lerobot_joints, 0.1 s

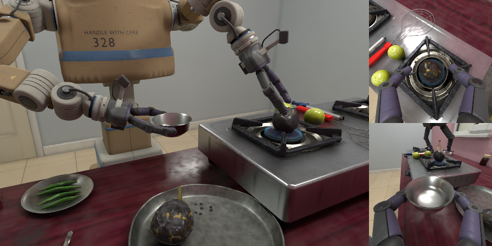R joints 57 28 -71 83 -21 10 144, 510 12 132, 33 91 -26, 94 -34 0, 79, tips 0 -50 146, 0 46 147. L joints 108 -8 -134 41 -70 6 -90, 635 246 185, 47 39 -79, 64 -77 0, 80, tips 0 49 147, 0 -48 147. Torso joints 441. Camera 1053 -196 344, -85 39 -34, 42 91 -1
{"right_j1.pos": 56.8, "right_j2.pos": 28.5, "right_j3.pos": -70.9, "right_j4.pos": 83.1, "right_j5.pos": -20.6, "right_j6.pos": 10.3, "right_j7.pos": 144.4, "right_grip.pos": 63, "right_thumb_x.pos": 0.0, "right_thumb_y.pos": -49.6, "right_thumb_z.pos": 146.1, "right_index_x.pos": 0.0, "right_index_y.pos": 46.2, "right_index_z.pos": 146.6, "left_j1.pos": 108.1, "left_j2.pos": -7.5, "left_j3.pos": -133.8, "left_j4.pos": 40.9, "left_j5.pos": -69.5, "left_j6.pos": 6.2, "left_j7.pos": -89.8, "left_grip.pos": 63, "left_thumb_x.pos": 0.0, "left_thumb_y.pos": 49.0, "left_thumb_z.pos": 146.6, "left_index_x.pos": 0.0, "left_index_y.pos": -47.6, "left_index_z.pos": 146.7, "t1.pos": 440.8}

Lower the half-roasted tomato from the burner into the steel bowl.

{"right_j1.pos": 57.0, "right_j2.pos": 27.9, "right_j3.pos": -70.8, "right_j4.pos": 82.8, "right_j5.pos": -20.8, "right_j6.pos": 9.9, "right_j7.pos": 144.5, "right_grip.pos": 51, "right_thumb_x.pos": 0.0, "right_thumb_y.pos": -30.5, "right_thumb_z.pos": 144.5, "right_index_x.pos": 0.0, "right_index_y.pos": 18.0, "right_index_z.pos": 142.7, "left_j1.pos": 107.5, "left_j2.pos": -8.0, "left_j3.pos": -134.4, "left_j4.pos": 39.4, "left_j5.pos": -69.2, "left_j6.pos": 6.9, "left_j7.pos": -90.4, "left_grip.pos": 63, "left_thumb_x.pos": 0.0, "left_thumb_y.pos": 48.8, "left_thumb_z.pos": 146.6, "left_index_x.pos": 0.0, "left_index_y.pos": -47.6, "left_index_z.pos": 146.9, "t1.pos": 440.9}
